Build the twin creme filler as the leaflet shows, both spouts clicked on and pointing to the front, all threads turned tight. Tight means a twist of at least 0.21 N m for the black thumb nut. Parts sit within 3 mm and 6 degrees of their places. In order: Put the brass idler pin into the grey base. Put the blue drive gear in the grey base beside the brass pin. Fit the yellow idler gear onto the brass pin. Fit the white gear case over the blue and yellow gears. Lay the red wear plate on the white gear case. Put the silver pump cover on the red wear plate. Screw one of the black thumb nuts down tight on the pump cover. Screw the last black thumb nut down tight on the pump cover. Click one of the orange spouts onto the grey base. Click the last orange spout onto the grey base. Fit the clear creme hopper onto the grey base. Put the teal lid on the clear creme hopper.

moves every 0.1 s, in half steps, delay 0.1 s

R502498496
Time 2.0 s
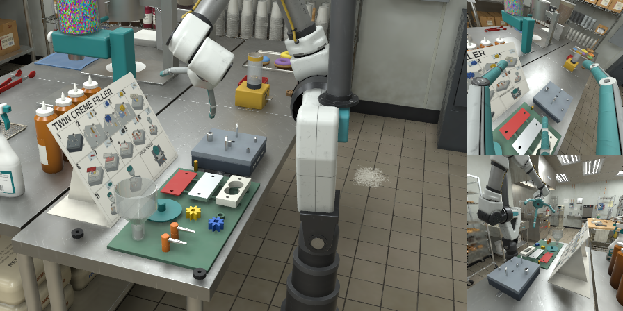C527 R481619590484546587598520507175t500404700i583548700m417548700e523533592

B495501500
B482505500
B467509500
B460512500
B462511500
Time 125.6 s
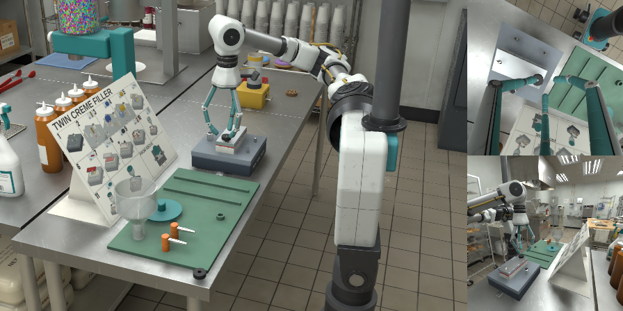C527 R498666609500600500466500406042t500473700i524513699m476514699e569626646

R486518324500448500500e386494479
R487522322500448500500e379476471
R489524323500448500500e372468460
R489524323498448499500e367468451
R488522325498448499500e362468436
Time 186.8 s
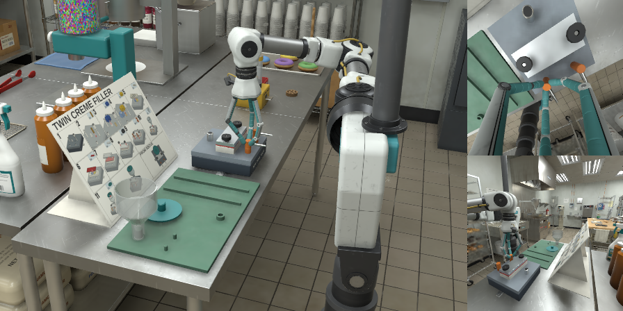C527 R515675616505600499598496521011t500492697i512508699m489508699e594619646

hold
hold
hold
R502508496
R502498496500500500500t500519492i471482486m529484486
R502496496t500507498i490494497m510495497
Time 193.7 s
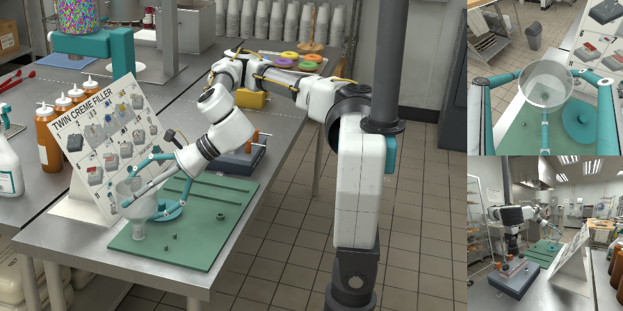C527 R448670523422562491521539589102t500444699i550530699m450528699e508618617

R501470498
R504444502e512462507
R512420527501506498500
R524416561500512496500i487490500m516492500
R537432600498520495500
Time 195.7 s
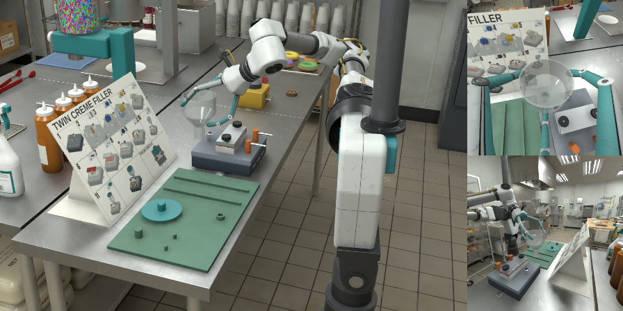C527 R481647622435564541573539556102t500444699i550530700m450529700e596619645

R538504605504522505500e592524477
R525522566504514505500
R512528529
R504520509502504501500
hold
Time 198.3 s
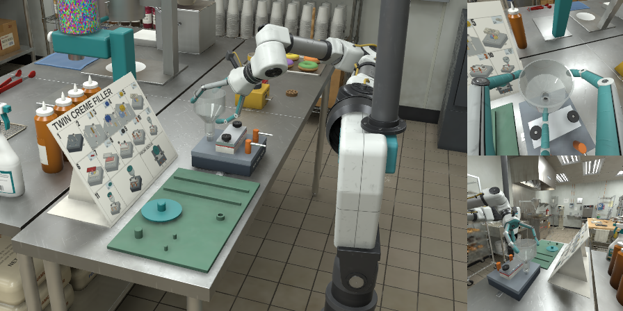C527 R486655637440564549579537549101t500444699i551530700m451529700e606621643

R502510496
R502510496
R500510496
R500510496i485491499m514491498
R500510496
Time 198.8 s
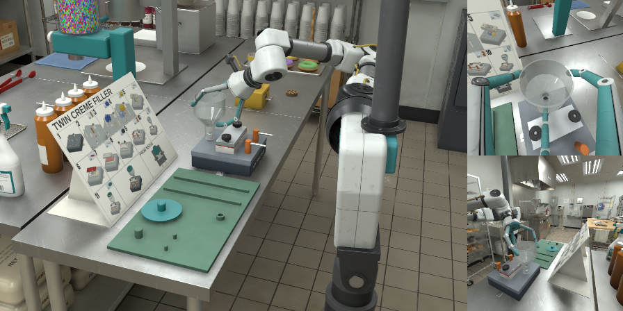C527 R486657637440564549579537549101t500444699i551530700m451529700e607621643

R502510496
R502510496
R502506496
hold
hold
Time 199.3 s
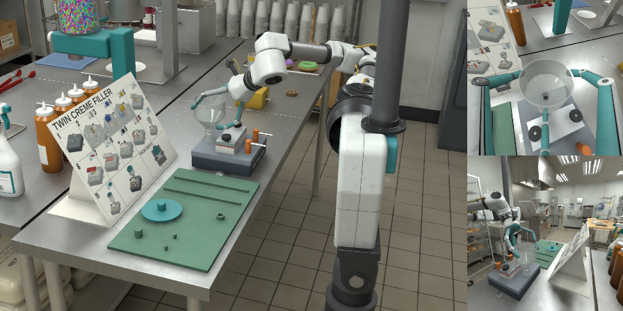C527 R486659637440564549579537549101t500444699i551529699m452529699e607621643

hold
Rm512491499
hold
Rt500506500i491495500m506495500
Rt500501500i499500500m501500500
Rt500499500i501500500m499501500
Rt500498500i502500500m499501500
R502498496t500498500i502500500m498501500
Rt500497500i502501500m498501500
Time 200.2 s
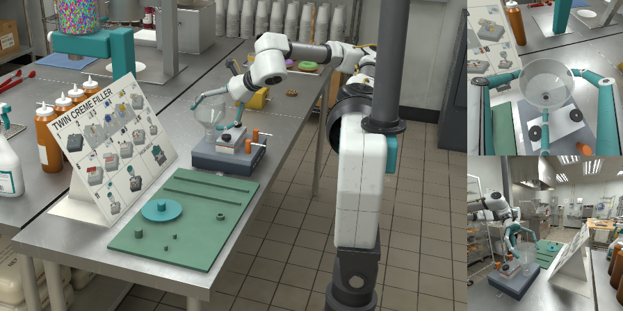C527 R486660637440564548579537549105t500442699i553530699m450529699e607621643

Rt500492500i506504500m493504500
Rt500491500i507504500m492504500
hold
Ri502501500
Ri499499500m499500501
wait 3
R511474488
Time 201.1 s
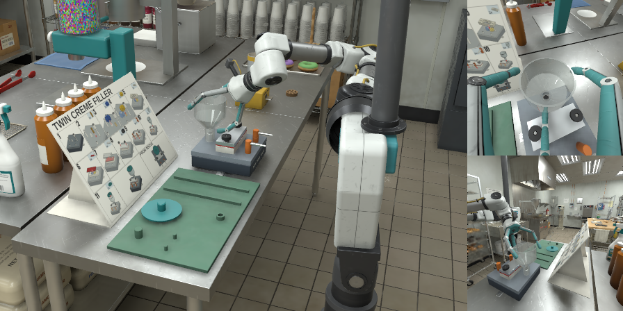C527 R486660637440564548579537549122t500432699i559534699m441534700e607621643

R523448478m500501500
R534420459497500501500
R537408440494500503500t500504501i497499500m502499500
R521422411484498505500t500510501i493496500m506496500
R500448386476498507500t500513500i489494500m509494500
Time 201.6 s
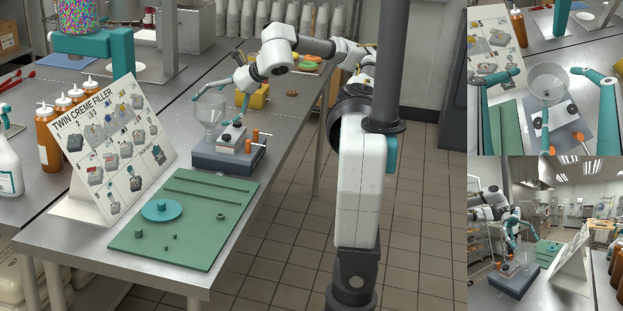C527 R490648630439564547578539548119t500435700i557533699m443534700e606620643

R468488371466498509500t500511500i489494500m510494500
R444520365460498510500t500511500i489494500m510494500
R430540364459496509500t500512500i490494500m510494500
R427548362458496511500t500512500i490494500m510494500
R431550360458496511500t500512500i490494500m510494500e396486503
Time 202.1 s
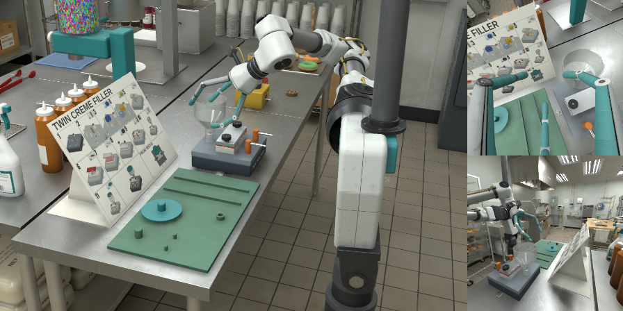C527 R481648603434569530575555538079t500456700i540523699m458524700e583616647

R435550355458496511500t500512500i490494500m511494500e394488497
R443552353459496509500t500512500i490494500m511494500e396492491
R450552350459496509500t500506500i490494500m511494500e392500485
R457556354459496508500t500506500i496497500m505497500
R464562357459496508500i496498500m505497500
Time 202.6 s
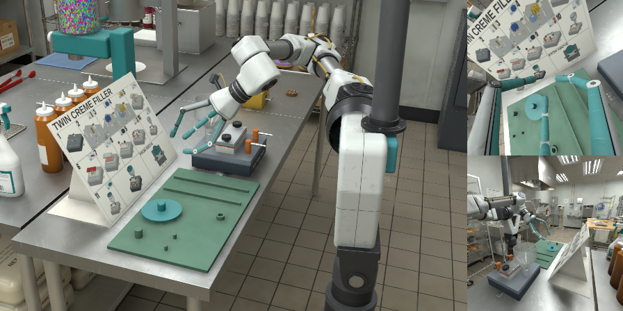C527 R468659573429570508569569521044t500472700i524514699m475514700e558615645

R476578377467496507500t500505499i496498499m505497499
R486592401473498504500t500508498i490494497m511494497e435544481
R496586436483498502500t500501500i499499500m502499500e465524490
R501558464t500497501i502501501m497502501e485508494
hold
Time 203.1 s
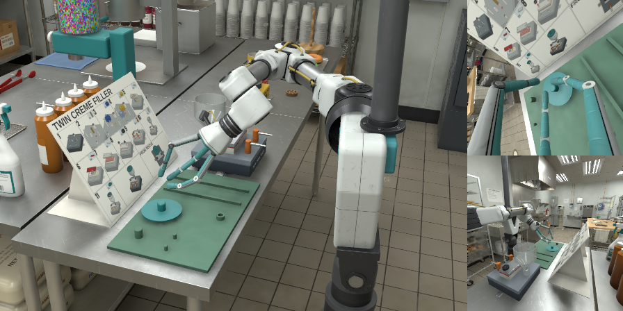C527 R463676551426567493567574508029t500479699i518510698m483510699e543620640

Rm498501500
hold
hold
hold
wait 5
R502500496500502500500e505492503
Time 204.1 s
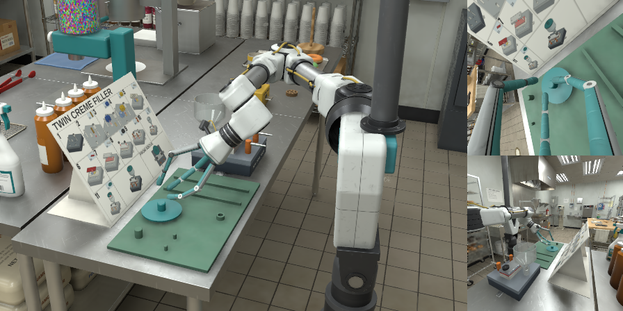C527 R463678550426567492567574508035t500476700i521512699m479512699e542620640

R502502496e503490499
hold
hold
hold
hold
hold
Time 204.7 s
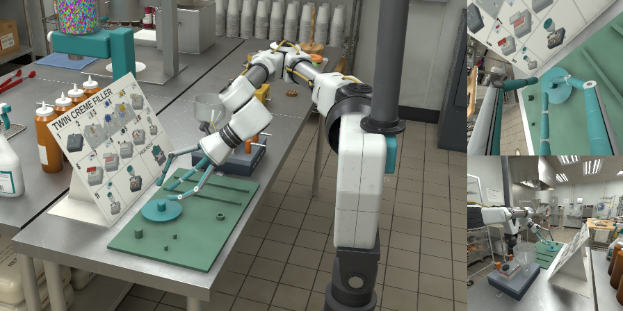C527 R463679550426567492567574507035t500476700i521512699m479512699e541619640

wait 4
R502500496500502500500e505492503
Re505492503
hold
hold
R502498496
hold
hold
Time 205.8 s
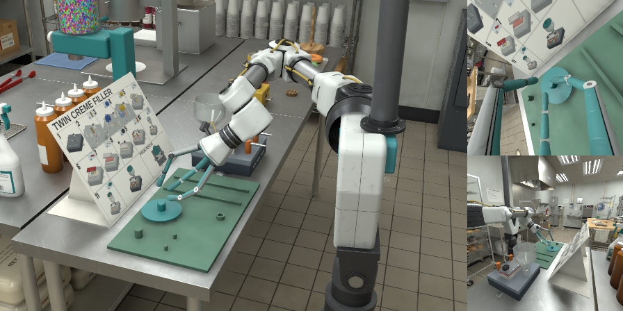C527 R463679550426567493567574506035t500476700i521512699m479512699e541617639

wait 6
R502500496500502500500e506490506
hold
hold
hold
hold
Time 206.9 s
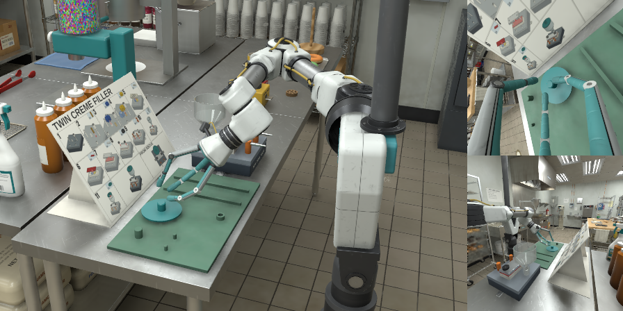C527 R463679550426567493567574506035t500476700i521512699m479512699e540616639

hold
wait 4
R499514493500504500500
R496530491500508500500
R491542488500510500500
R485540490502510501500
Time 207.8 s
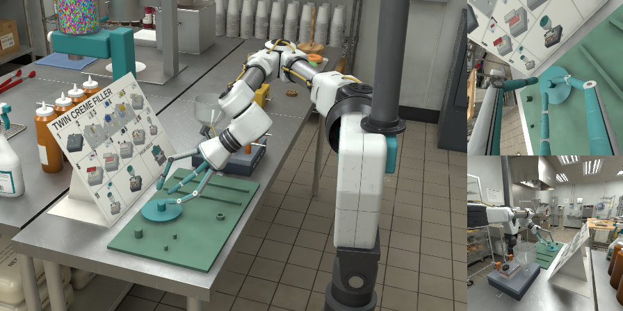C527 R462683550426567496567574503035t500476700i521512699m479512699e536618637

R481534492
R481526494
R486516497
hold
hold
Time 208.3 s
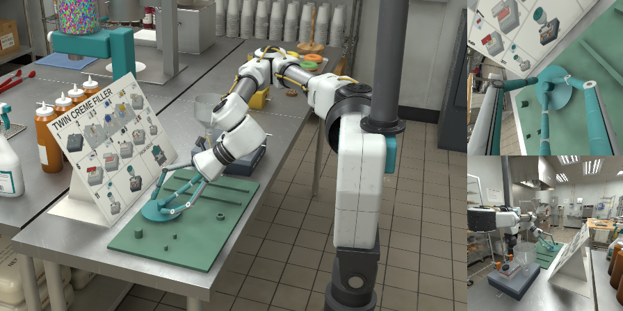C527 R459689549426567498567574502035t500476700i521512699m479512699e532622635

Rt500503500i498499500m502499500
Rt500505500i496498500m504498500
Rt500505500
Rt500505500i496498500m504498500
Rt500505500i496498500m504498500
Rt500505500m504498500
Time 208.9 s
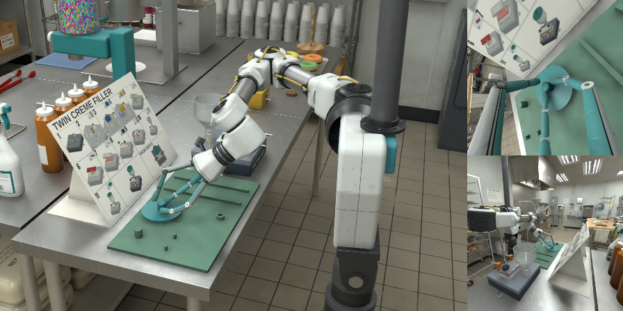C527 R459689549426567498567574502024t500483700i516509699m484510699e532622635

Rt500505500i501500500m499500500
Rt500505500i501501500m499500500
Rt500501500i499500500m501499500
Rt500504498i492496498m508496498
Rt500509496i487492495m514492495
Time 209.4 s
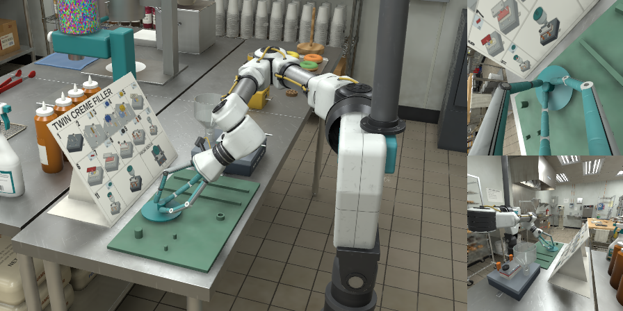C527 R459689549426567498567574502017t500489699i515508699m485508699e532622635

Rt500512495i484491494m517491494
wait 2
R502470501t500509497i484492494e516482509
R504444509500504500500e524466515
R515414540499512497500e553454524
R526404573500520496500e584452534
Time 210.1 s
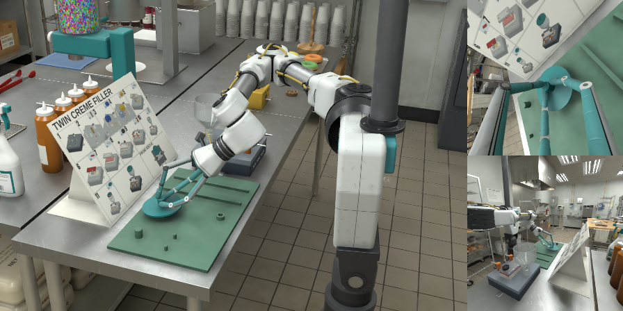C527 R459682551426567500567574500015t500492698i515508699m486507699e534618636

R534400605500528496500e613460543
R536402622502534496500e621468545
R539406628502536496500e628482538
R541406629501536498500e627492530
R546410630503536499500t500506499i483492494m517492494e625502525
